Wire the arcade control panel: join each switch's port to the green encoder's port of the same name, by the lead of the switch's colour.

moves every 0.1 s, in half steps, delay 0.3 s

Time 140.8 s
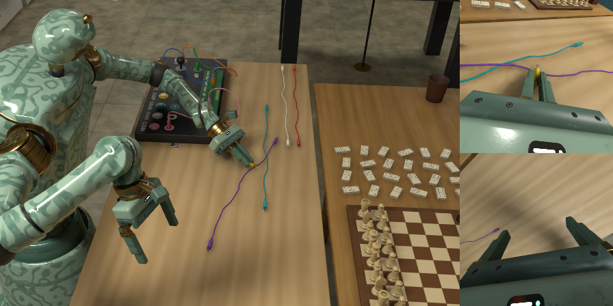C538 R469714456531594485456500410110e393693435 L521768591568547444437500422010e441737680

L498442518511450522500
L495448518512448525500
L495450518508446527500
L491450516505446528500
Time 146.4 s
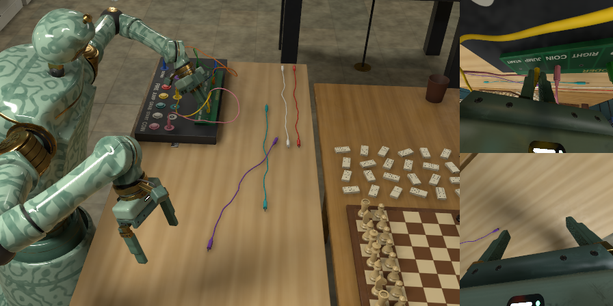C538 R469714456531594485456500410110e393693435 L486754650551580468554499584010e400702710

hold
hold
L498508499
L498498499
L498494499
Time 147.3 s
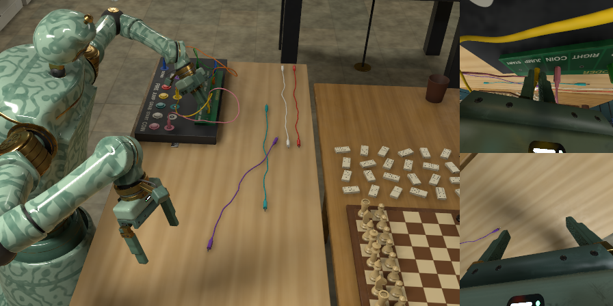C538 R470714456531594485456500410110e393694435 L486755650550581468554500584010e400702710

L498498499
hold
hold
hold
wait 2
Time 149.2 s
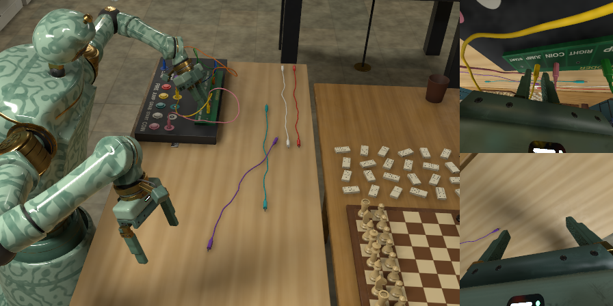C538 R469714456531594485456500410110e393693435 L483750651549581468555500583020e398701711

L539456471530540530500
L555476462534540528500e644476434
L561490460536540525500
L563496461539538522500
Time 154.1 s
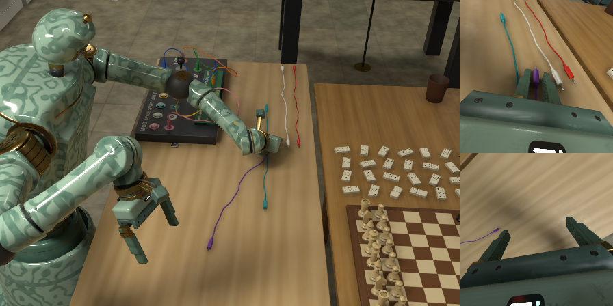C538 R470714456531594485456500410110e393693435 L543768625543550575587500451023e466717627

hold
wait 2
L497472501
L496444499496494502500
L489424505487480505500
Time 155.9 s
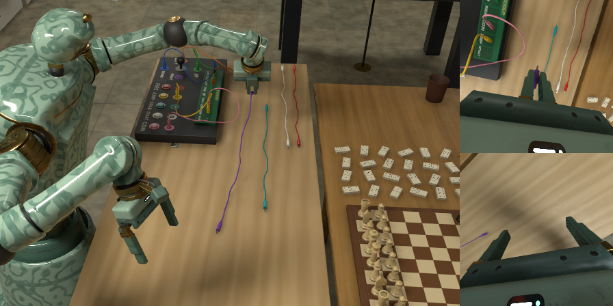C538 R469714456531594485456500410110e393693435 L518727636500595532600498506010e459684664

L447502542468450490500
L452502542470450487500e428530584
L455502542474450485500
L457502541477450484500
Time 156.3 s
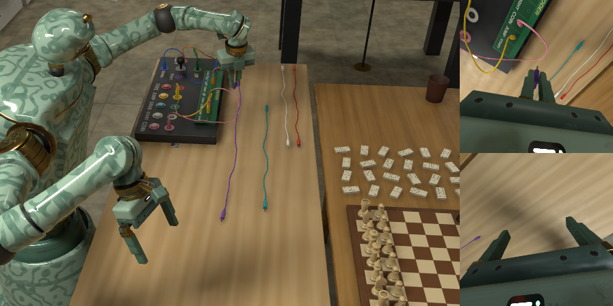C538 R470714456531594485456500410110e393693435 L507727644498600509593499536010e450685680

L461500539479450481500
L466502540480450479500
L467504541483450479500
L470512540487450477500
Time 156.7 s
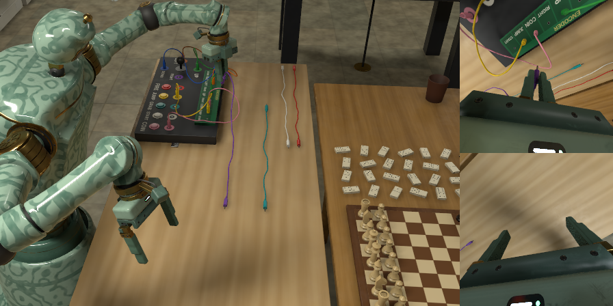C538 R470714456531594485456500410110e393693435 L497727653510599490573499569010e433691697

L472522537490450476500
L479536534491450477500
L484546530493454478500
L489554519497468483500
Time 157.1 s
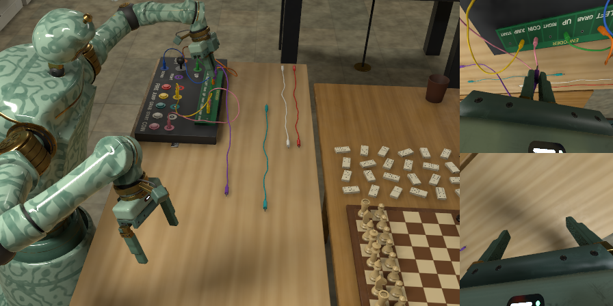C538 R470714456531594485456500410110e393693435 L490729662532594486541499591010e414696707

L492556512500482490500
L495552507499492494500
L497542505
L498524503
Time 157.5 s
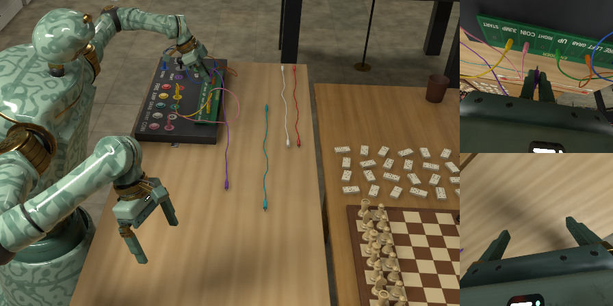C538 R469714456531594485456500410110e393693435 L486740668550586496507500600010e398701711

L497508501
hold
hold
L502506501
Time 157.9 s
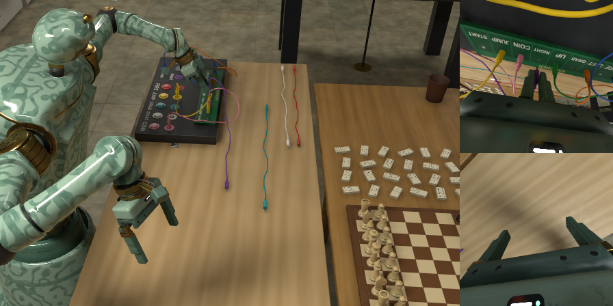C538 R470714456531594485456500410110e393693435 L486748669552585497505501600010e397701711

L502514501
L500514500
L500510500
L499510502
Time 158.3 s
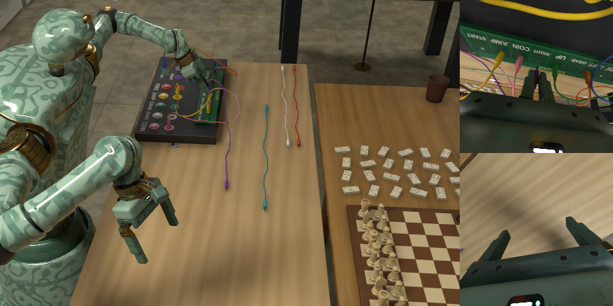C538 R469714456531594485456500410110e393693435 L486749669552585497506500600010e397701711

L499510502
L500508500
L498506499
hold
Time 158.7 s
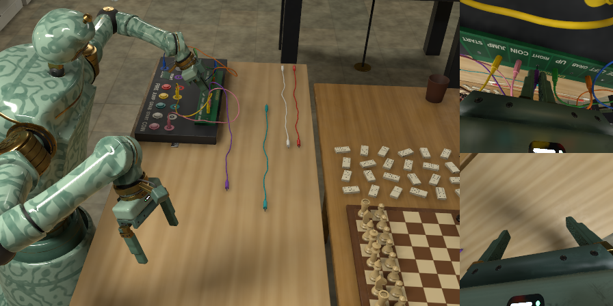C538 R470714456531594485456500410110e393693435 L486752669552586497506500600010e397702711

L499502502
hold
hold
L500510500
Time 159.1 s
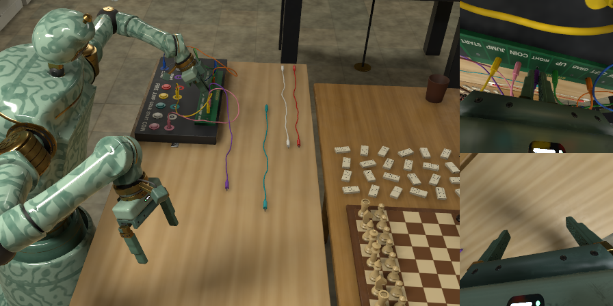C538 R469714456531594485456500410110e393693435 L486753669552585497506501600010e397702711

L500518500
L500522500
L499524502
L499520502501500503500
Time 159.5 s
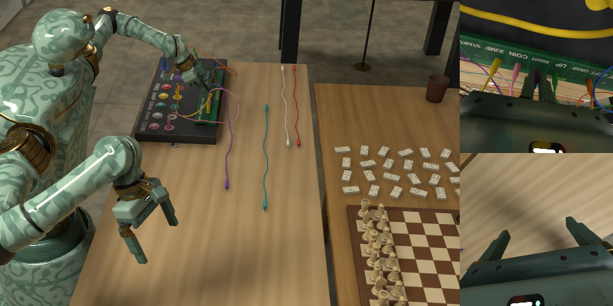C538 R469714456531594485456500410110e393693435 L486754669552585497506500600010e397702711

L497518501
hold
hold
L497506501
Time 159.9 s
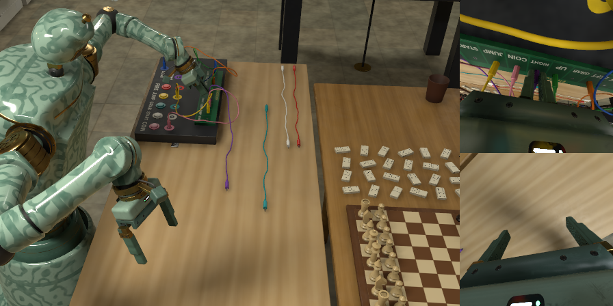C538 R469714456531594485456500410110e393693435 L486755669553584497506500600010e397702711

L497496501
L498494499
hold
hold
hold
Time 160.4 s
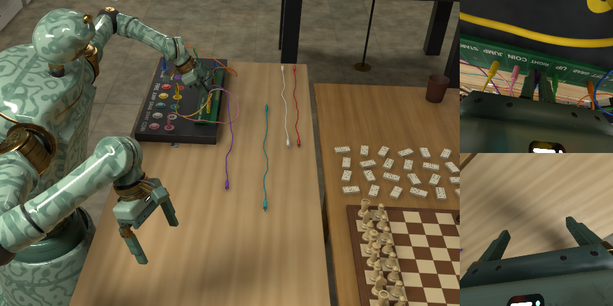C538 R470715456531594485456500410110e393693435 L486755669552585497506500600010e397702711

L498498499
hold
hold
hold
L497498501500500500510
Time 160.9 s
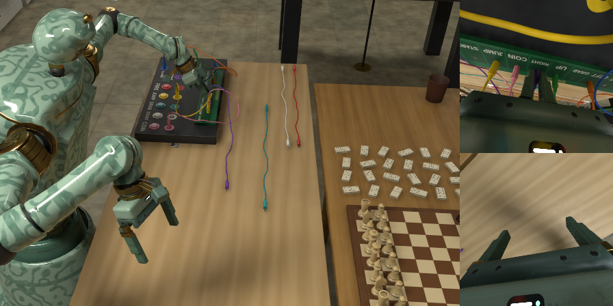C538 R470714456531594485456500410110e393693435 L486755669552586497505500600010e398702711

hold
hold
L490482500
L478462500500498500510
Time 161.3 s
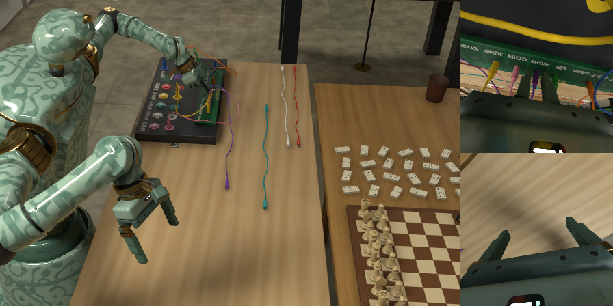C538 R470714456531594485456500410110e393693435 L486755669552586497505500600020e398702711

L476442496500492507500
L480430491500484517523
L490426472498472528500
L501426450494462537500
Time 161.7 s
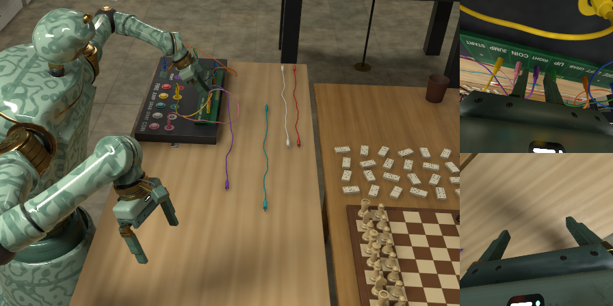C538 R469714456531594485456500410110e393693435 L482747669550586499503500600030e395701711

L510446425493460542500
L517476405491458542500e640460441
L519494394487458540500
L518496391484458538500
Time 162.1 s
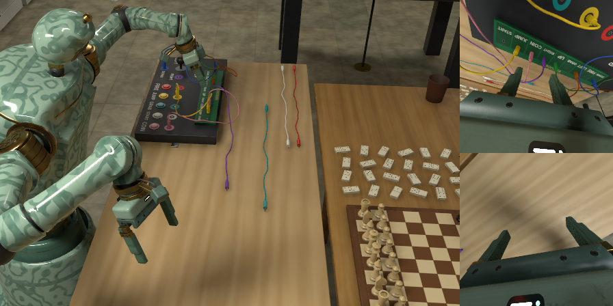C538 R469714456531594485456500410110e393693435 L482734661531595505481501598053e410699708

L517498390481458535500
L518498389477458533500
L521498388473458532500
L522498387470458530500
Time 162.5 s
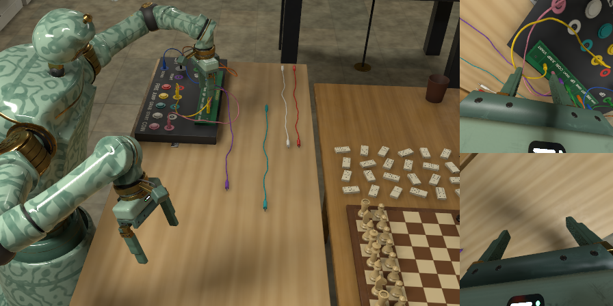C538 R470714456531594485456500410110e393693435 L486732638500600500451500587053e437691694

L523498385468458526500
L526496384466458525500
L527496385463458523500
L529496387462458517500
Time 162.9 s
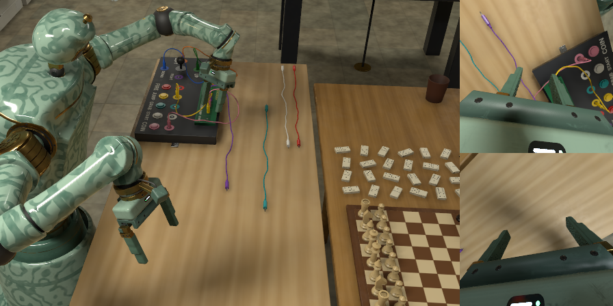C538 R470714456531594485456500410110e393693435 L491732613479595477426500567053e451688679

L530508389461458515500
L532528396459458513500
L528554417457456509500
L522576443458456505500
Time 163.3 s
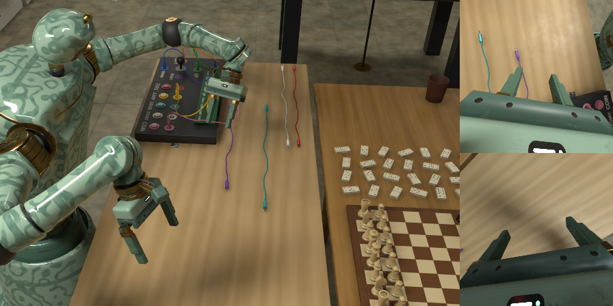C538 R470714456531594485456500410110e393693435 L497731588476581447408500540053e458693669

L517588468463462501500
L513592485470470499500
L506578495479480498500
L503558499
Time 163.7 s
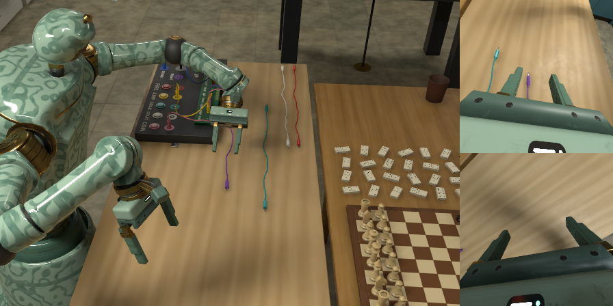C538 R470714456531594485456500410110e393693435 L502745571491560421401499510053e459708669

L502532501
hold
L499502502
hold
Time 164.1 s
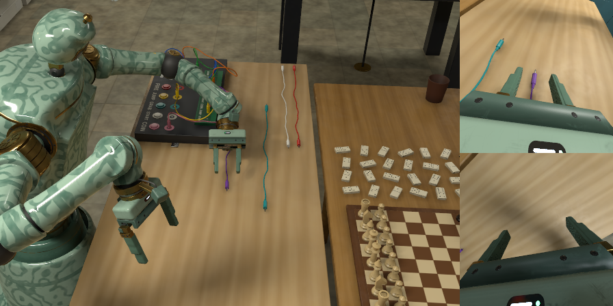C538 R470714456531594485456500410110e393693435 L503760570501550413400500499053e454724671

hold
hold
L500500500500500500468
L500504500
L499508497
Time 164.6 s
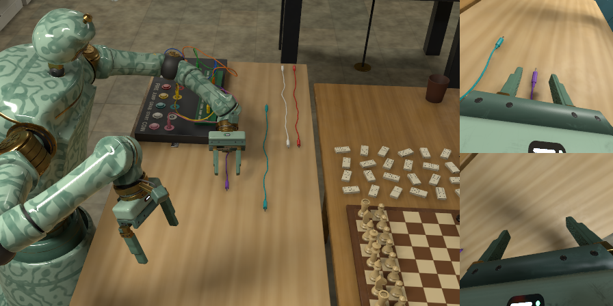C538 R470714456531594485456500410110e393693435 L503761570501550413400500499053e454724671

L501510496
L501510498
L499510497
L499508494
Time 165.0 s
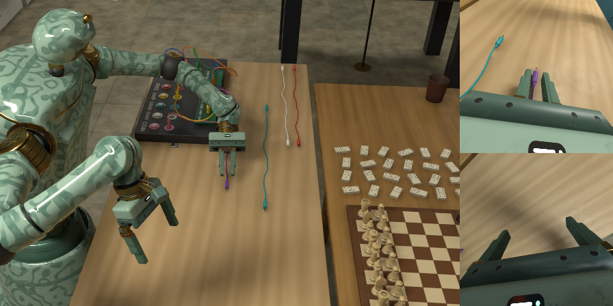C538 R470714456531594485456500410110e393693435 L503762569501550413400500499021e454725670

L499508494
L498508496
L496510495
L497510493
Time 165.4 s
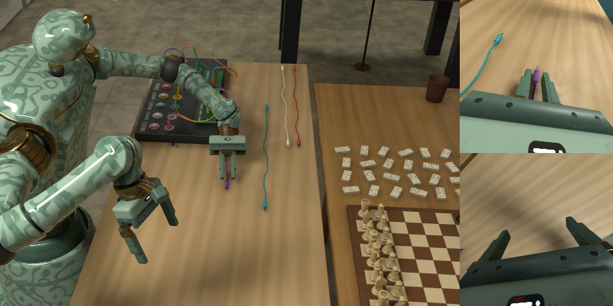C538 R470714456531594485456500410110e393693435 L503764569501550413400500499021e454726669

L499508494
L499506497
L498506496
L498506496
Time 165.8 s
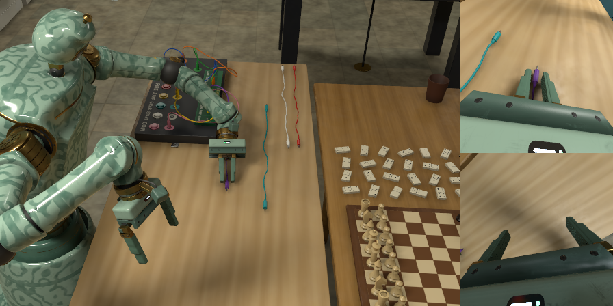C538 R470714456531594485456500410110e393693435 L503766567501550413400500499021e454728668

L498506496
L500498500
hold
hold
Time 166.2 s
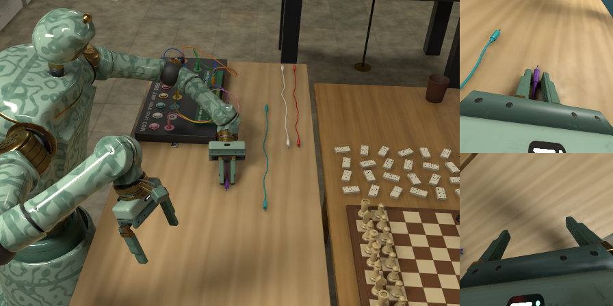C538 R469714456531594485456500410110e393693435 L503768567501550413400500499021e454728667

hold
hold
hold
L497498501498500499479
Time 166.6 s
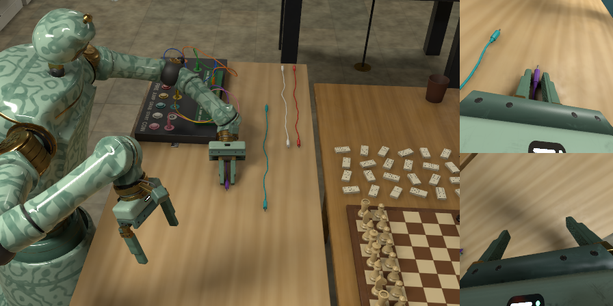C538 R469714456531594485456500410110e393693435 L503768566501550413400500499021e455728667

hold
hold
L500500500
hold
hold
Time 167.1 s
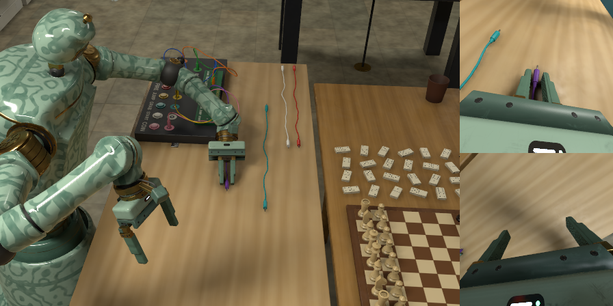C538 R470714456531594485456500410110e393693435 L503768566501550413400500499021e454729667

hold
hold
L499472502502500501500
L498440503504500501500
L495410507513502499500
